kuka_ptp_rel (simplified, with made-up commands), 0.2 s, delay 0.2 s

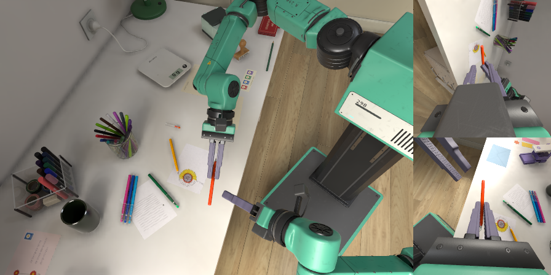R joints 64 102 -85 119 -70 28 -37, 437 -255 115, 58 39 -71, 59 -81 4, 8. L joints 46 13 -49 77 -96 60 -119, 459 -169 142, 4 -85 -52, 41 -46 79, 28. Torso joints 661. Camera 638 -30 800, -33 -40 -86, -71 70 -5

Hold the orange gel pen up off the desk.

R: PTP_REL {A1 -0.02, A2 0.04, A3 0.03, A4 0.10, A5 -0.05, A6 0.00, A7 0.09}
R: GRIP(0.0)
L: PTP_REL {A1 0.02, A2 -0.06, A3 0.00, A4 -0.10, A5 -0.01, A6 0.01, A7 -0.03}
